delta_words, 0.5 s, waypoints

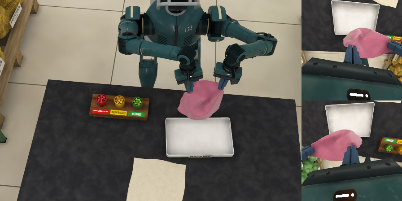R 186 1512 936, 14 98 -14, -96 11 -24, 2. L 323 1507 944, -14 98 -14, -97 -12 20, 2. Base. Camera 1812, 1 87 50, 100 -1 0

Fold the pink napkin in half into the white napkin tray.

R down 58 near 6 close 2 L down 58 near 12 close 2 B500501500
